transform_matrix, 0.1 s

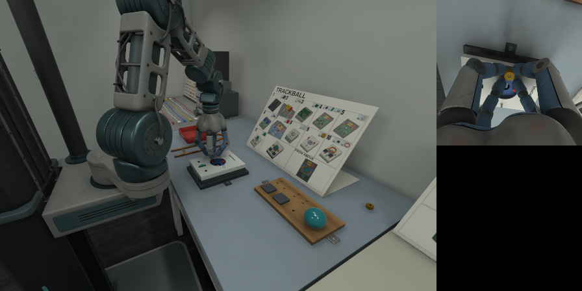R 381 46 865, 0 0 -100, 85 -53 0, 24, tips 0 -21 157, 21 0 157, 0 22 157, -21 0 157. Base. Camera 122 -572 1224, 37 81 -45, 90 -43 -2
matrix: 0.532 0.847 -0.003 0.381 0.847 -0.532 -0.004 0.046 -0.005 0.000 -1.000 0.865; gripper: 0.024; thumb: 0.000 -0.021 0.157; index: 0.021 0.000 0.157; middle: 0.000 0.022 0.157; ring: -0.021 0.000 0.157
base: 0.000 0.000 0.000

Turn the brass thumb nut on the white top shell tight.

matrix: 0.072 0.997 0.000 0.381 0.997 -0.072 -0.005 0.046 -0.005 0.000 -1.000 0.864; index: 0.022 0.000 0.157; middle: 0.000 0.021 0.157
